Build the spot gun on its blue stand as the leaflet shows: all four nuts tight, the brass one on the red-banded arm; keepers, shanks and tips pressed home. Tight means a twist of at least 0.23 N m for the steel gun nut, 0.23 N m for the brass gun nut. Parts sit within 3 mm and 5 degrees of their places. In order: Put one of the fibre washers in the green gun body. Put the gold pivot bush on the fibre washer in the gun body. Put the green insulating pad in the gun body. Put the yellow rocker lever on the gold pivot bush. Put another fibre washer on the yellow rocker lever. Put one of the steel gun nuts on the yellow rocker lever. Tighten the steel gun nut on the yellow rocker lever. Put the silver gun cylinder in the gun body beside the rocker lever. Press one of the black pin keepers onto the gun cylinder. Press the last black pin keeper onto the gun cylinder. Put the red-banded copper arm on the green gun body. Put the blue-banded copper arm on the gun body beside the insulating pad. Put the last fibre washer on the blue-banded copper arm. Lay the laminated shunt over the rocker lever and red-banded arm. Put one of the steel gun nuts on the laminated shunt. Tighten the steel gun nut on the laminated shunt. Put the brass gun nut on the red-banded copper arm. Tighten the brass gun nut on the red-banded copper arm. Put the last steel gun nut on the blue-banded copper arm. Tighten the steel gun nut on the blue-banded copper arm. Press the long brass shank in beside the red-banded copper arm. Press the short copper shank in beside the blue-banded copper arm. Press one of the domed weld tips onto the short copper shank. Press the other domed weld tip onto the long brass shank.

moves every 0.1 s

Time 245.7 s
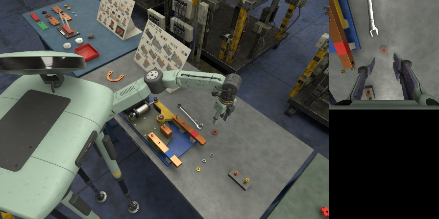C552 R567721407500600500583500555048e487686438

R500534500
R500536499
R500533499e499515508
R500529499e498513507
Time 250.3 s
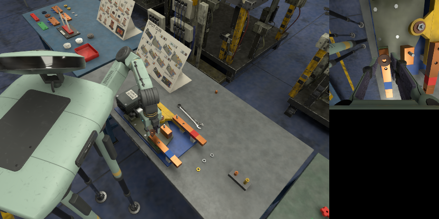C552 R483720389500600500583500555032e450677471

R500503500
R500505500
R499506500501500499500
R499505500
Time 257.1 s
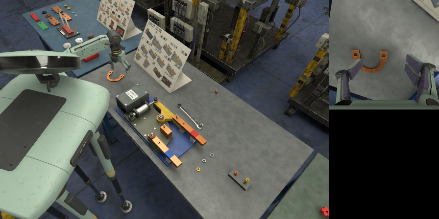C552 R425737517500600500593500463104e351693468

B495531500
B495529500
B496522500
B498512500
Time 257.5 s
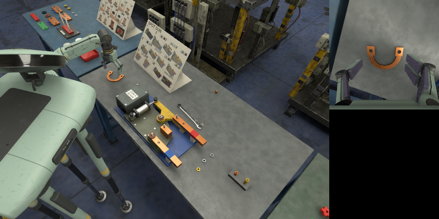C552 R412737518500600500593500463104e339693469

hold
hold
hold
hold
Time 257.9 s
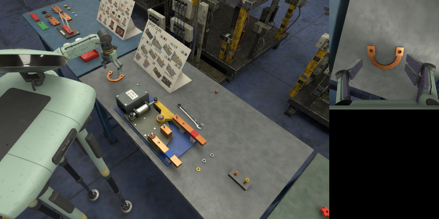C552 R412737518500600500593500463104e338693469

hold
R500500500500500500516
hold
hold
hold
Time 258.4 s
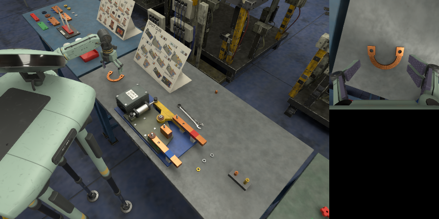C552 R412737518500600500593500463116e338693469

hold
hold
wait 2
R500502500
R502512502
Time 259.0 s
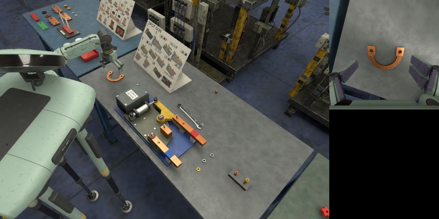C552 R412738518500600500593500463120e338693469

R504522505500501500500
R505526505500502500500
R505523505500503500500e503510504
R504519504e504507504
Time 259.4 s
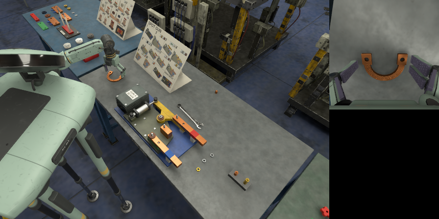C552 R414749521500600499592500460120e339698471

R502513503
R501507501
hold
hold
R500500500500500500482
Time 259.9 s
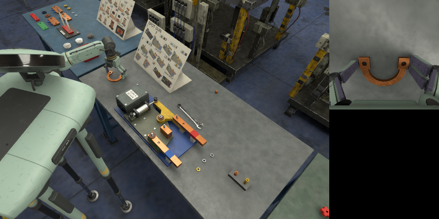C552 R415751521500600500592500460120e339700472

hold
hold
hold
hold
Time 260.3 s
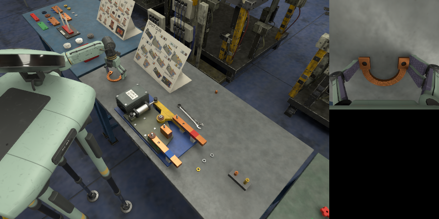C552 R415751521500600500592500460114e339700472

hold
R500498500
R500486500500499500500
R500470500500497500500
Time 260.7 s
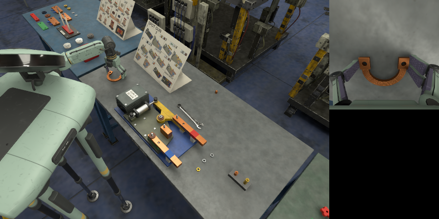C552 R415749521500600500592500461114e340699472

R502454497500493500500e504474498
R505446493500490500500e507468498
R513445484500488501500e511468499
R521450475500488501500e513469499
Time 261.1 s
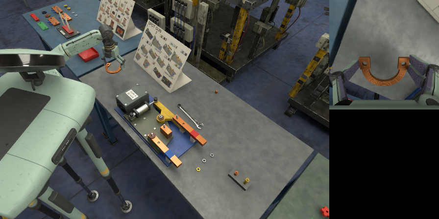C552 R416731519501600500596500472114e342687471

R529460465500488500500e515471499
R534474458499488500500e515476500
R537487454499488500500e517481502
R539494452499488500500e519482503
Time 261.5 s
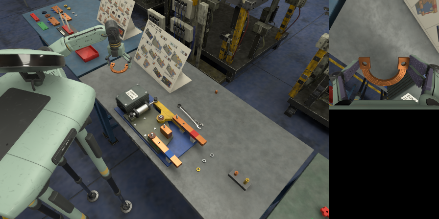C552 R429716503500600501599500490114e349676471

R540500450499488500500e522483504
R540502451499488499500e526493510
R541502450499488499500e531498514
R539502452499488500500e537502516
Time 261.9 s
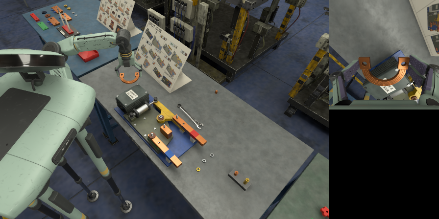C552 R449716480500600501599500511114e360671475

R540503451499488500500e541500514
R540503451499488499500e545501513
R539502452499488499500e549502511
R540502451499488499500e555506510
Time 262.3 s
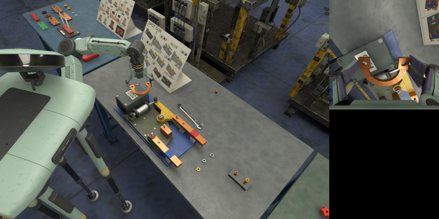C552 R466717459500600501596500529114e380671480

R540502451499488500500e557501504
R541502450499488499500e560503500
R540502451499488499500e559502495
R539503452499488499500e560507492
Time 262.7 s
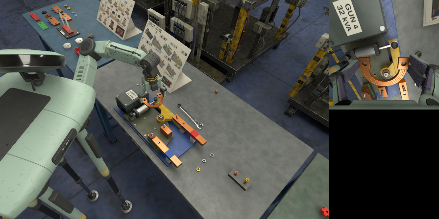C552 R483718437499600500589500546114e406672480

R539503453500488499500e558503486
R538503454500489499500e556504482
R535503458499490499500e550508482
R530506464499491499500
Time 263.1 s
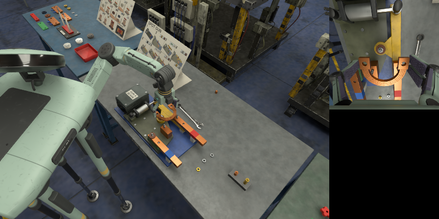C552 R500720417499600500579500561114e431674473

R521509474500494499500
R514510484500496499500
R508506493
hold
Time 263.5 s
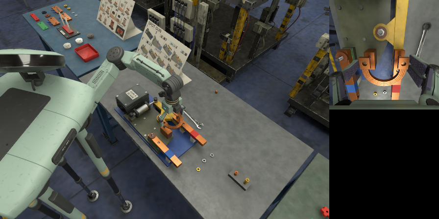C552 R506723409500600501575500566114e439675468

R500500500
hold
hold
hold
R500500501
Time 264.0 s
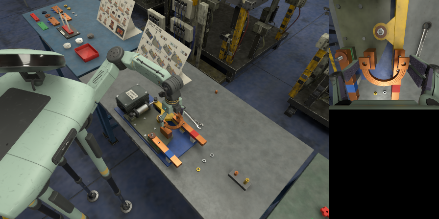C552 R506723409500600500575500566114e439675468

R500502501499500499500
R499504500
R499504500
R500503500
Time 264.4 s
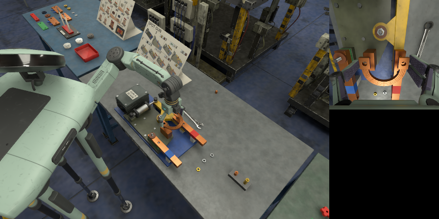C552 R506725409501600500575500566114e439676469

hold
R500501500
R500503500
R500504500
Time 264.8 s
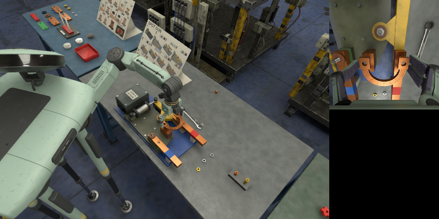C552 R506726409501600500575500566114e439677469

R500505500
R500505500
R500505500
R500505500
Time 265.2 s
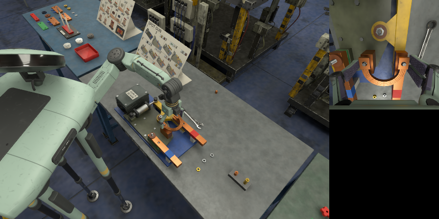C552 R506729409501600500575500566114e439678470

R500504500
hold
R500501500
Re498497500
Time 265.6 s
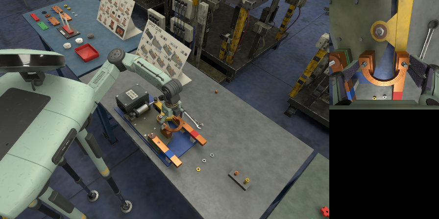C552 R506730409501600500575500566114e439679470

R500502500
R500504500
R500504500
hold
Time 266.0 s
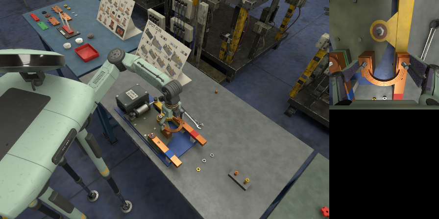C552 R506732409500600500575500566114e439679470

hold
R500501500500500500514
R500500500
hold
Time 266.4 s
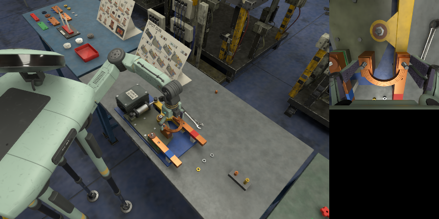C552 R506732409500600500575500566117e439679470

R500497500
R500488498500498500500
R501478493500494500500
R505474478500486500500e513489485
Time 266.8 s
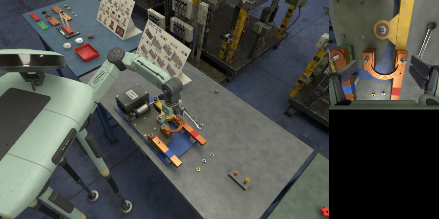C552 R507725407501600500571500571120e440676469

R509478463500478500500e525492477
R513487452500473500500e532493469
R516496448500472500500e536501466
R522502448500472500500e537504462
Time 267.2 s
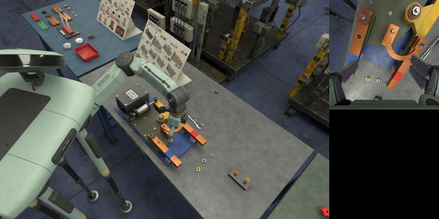C552 R513721386500600500537500593120e453674456

R529507453500472500500e534501458
R537511462500472500500e529500458
R543514469499472499500e527504458
R546517477499473499500e524508460
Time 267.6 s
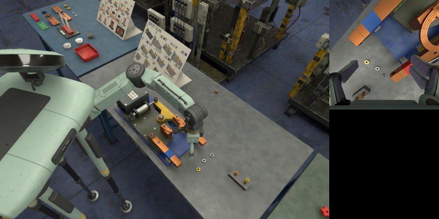C552 R530726370499600500496500600120e467675437

R547518483500474499500
R542517487500477499500
R535517490500481498500
R525517494500486498500
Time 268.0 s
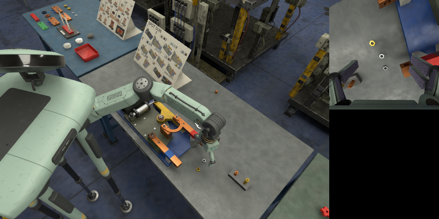C552 R546733365499600500464499593120e475681421

R516516497500492499500
R509513499
R506512499498500499500
R505511499
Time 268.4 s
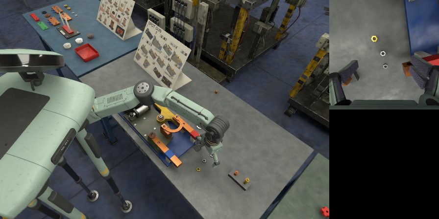C552 R548734365499600504458496591120e477683416

hold
R504510499496503498460
R504510499496503498460
R504510499495502499460
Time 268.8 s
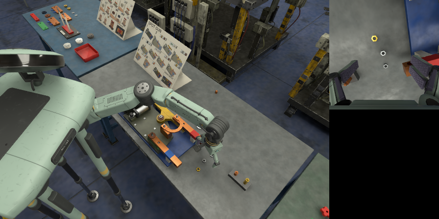C552 R548734364499600504458496591120e477683416

hold
hold
R504512498495502498460
R504514496495502498460
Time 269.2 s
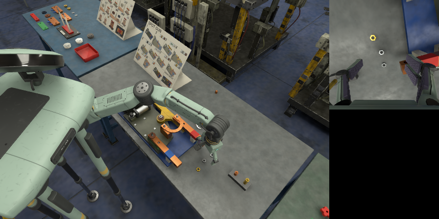C552 R548732366499600506458494590100e477682415

R504516495494503499460
R505519494493503499460
R505521495493502499460
R505523494493502499460
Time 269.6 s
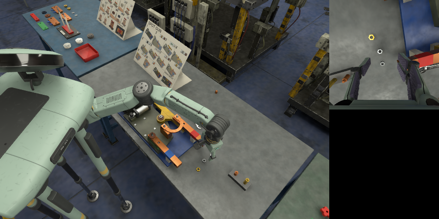C552 R548730367499600508457492590065e477681414

R506524491491503499461
R506525490
Re499504514
R499499503496501498500
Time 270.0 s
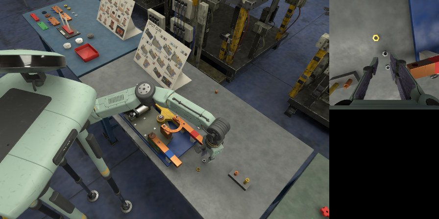C552 R549736364499600502460498592030e478684416

hold
hold
hold
hold
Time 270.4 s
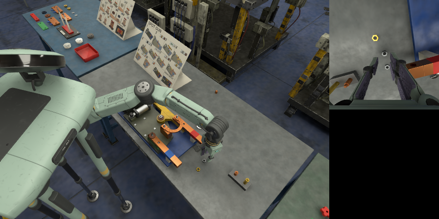C552 R549736364500600500460500592030e477683418

hold
R501501500
R500502500499503500500
R500505499498507500500
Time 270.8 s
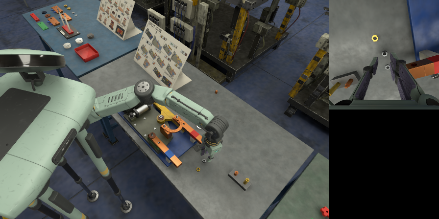C552 R549737364500600499463501593030e477683418

R500515500498512499500
R500523499497516499500
R499525499498511500500
R499522500499504500500
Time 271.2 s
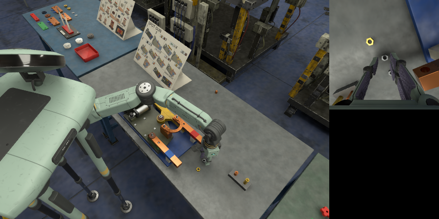C552 R549746364500600496479504598031e477689422

R500516500
R500512500
hold
R500511499
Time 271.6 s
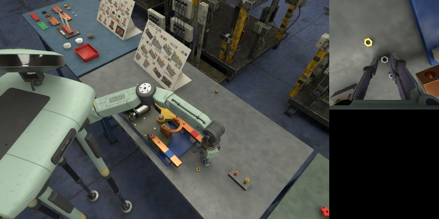C552 R549748364501600497479504598030e478690422

hold
hold
R499498500500500501500e498496501
R498487501501499501500e498490498
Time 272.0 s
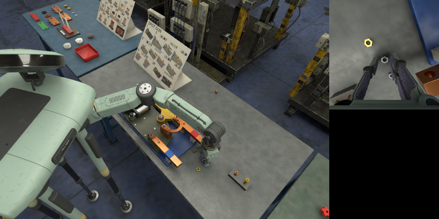C552 R549748364500600498480502598031e478690421

R498477501501498500500e497485497
R497475500501498500500
R498485500
hold
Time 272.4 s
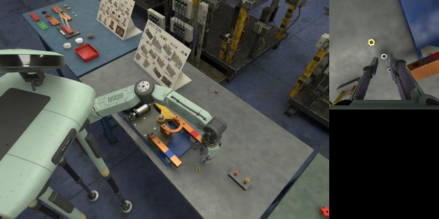C552 R548739364500600499477501597030e477685420

hold
hold
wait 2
R500502500
R500510500
